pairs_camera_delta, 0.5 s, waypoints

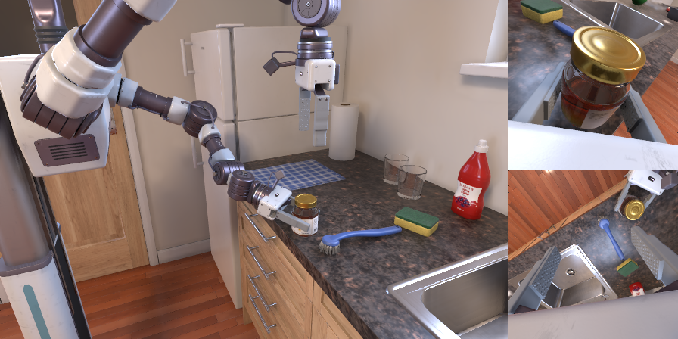R 115 -77 644, 3 93 37, -10 -37 92, 104. L 155 136 856, 85 40 -34, -48 34 -81, 69. Camera 1399, -3 -93 -37

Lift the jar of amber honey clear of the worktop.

R: position x=+4 y=+7 z=+42 grip=-24 | L: position x=+0 y=-14 z=-6 rotation rx=-0.1 ry=+0.0 rz=-0.1 grip=-10
